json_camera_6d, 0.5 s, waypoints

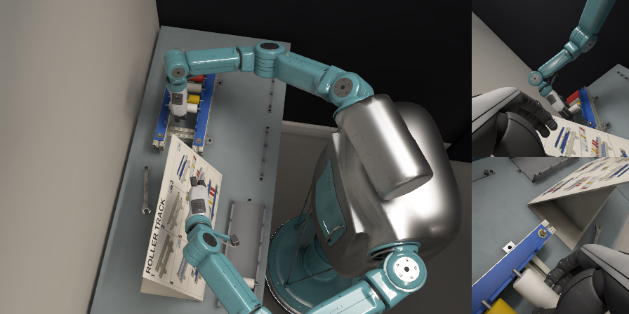R -173 -166 1675, 0 -1 100, -12 99 1, 24, tips 15 28 124, 21 67 125, 4 67 125. L -99 110 1375, -11 0 99, 11 99 1, 39, tips 15 -20 124, 21 -74 125, 4 -74 125. Base. Camera 2365, 4 -42 -91
{"right": {"position": [-0.173, -0.166, 1.675], "rotation": [0.992, 0.124, 0.002, -0.124, 0.992, 0.008], "gripper": 0.024, "thumb": [0.015, 0.028, 0.124], "index": [0.021, 0.067, 0.125], "middle": [0.004, 0.067, 0.125]}, "left": {"position": [-0.099, 0.110, 1.375], "rotation": [0.987, -0.115, 0.112, 0.114, 0.993, 0.011], "gripper": 0.039, "thumb": [0.015, -0.020, 0.124], "index": [0.021, -0.074, 0.125], "middle": [0.004, -0.074, 0.125]}, "base": [0.000, 0.000, 0.000]}

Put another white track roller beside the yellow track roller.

{"right": {"position": [-0.174, -0.158, 1.696], "rotation": [0.990, 0.135, 0.030, -0.135, 0.991, 0.004], "gripper": 0.010, "thumb": [0.016, 0.044, 0.119], "index": [0.021, 0.056, 0.122], "middle": [0.004, 0.060, 0.123]}, "left": {"position": [-0.099, 0.109, 1.376], "rotation": [0.989, -0.113, 0.098, 0.112, 0.994, 0.014], "gripper": 0.039, "thumb": [0.015, -0.020, 0.124], "index": [0.021, -0.074, 0.125], "middle": [0.004, -0.074, 0.125]}, "base": [0.000, -0.001, 0.000]}
